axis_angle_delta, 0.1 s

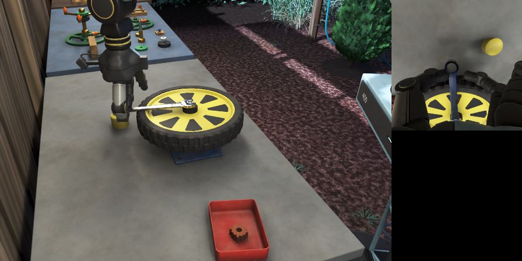R 773 1 107, 0 0 -100, 11 -99 0, 29, tips 0 -27 158, 30 125 157, 0 25 160, -30 125 157. Camera 497 766 563, 10 -83 -54, -99 -12 0

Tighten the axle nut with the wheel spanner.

position: 0.1 -0.9 0.0; rotation: 0.44 0.22 -0.87 0.3; gripper: 1.4; thumb: 0.0 1.1 -0.4; index: 0.0 0.0 0.0; middle: 0.0 0.0 0.0; ring: 0.0 0.0 0.0
